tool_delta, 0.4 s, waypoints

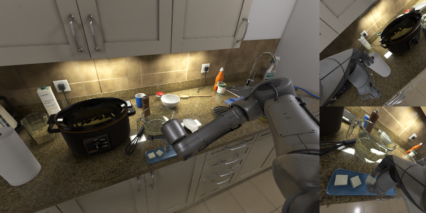R 41 543 485, 0 100 0, 7 0 100, 12, tips 15 31 134, 16 71 135, 7 47 76, -11 44 68. L -559 268 217, 0 100 0, 20 0 -98, 89, tips 10 1 134, 25 -103 135, 7 -104 135, -11 -104 131. Base. Camera 1500, 0 53 85, 100 0 0

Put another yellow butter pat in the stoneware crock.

R577516387500500487498t500501499i500498500m500500500r500500500 L500500501500500500499t500500500i500500500m500500500r500500500 B500500500
